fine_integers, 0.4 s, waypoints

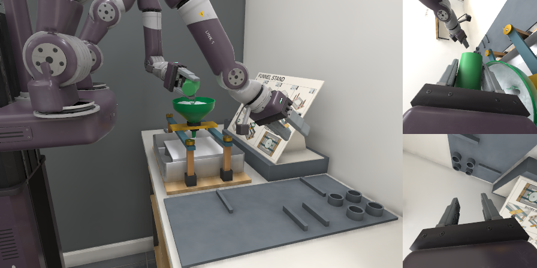R 594 -257 214, 76 -9 -65, -26 86 -43, 50. L 398 41 299, 45 -83 -32, -20 25 -95, 53. Base. Camera 192 -804 406, 26 92 -30, 96 -27 -1
59387,-25738,21379,-5498,22357,-3784,5045,39804,4092,29934,-6472,22731,-16592,5253,0,0,0

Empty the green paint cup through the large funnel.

59391,-25745,21376,-5500,22355,-3793,5045,40346,4519,30333,-9579,22102,-18521,4824,-2,-9,0
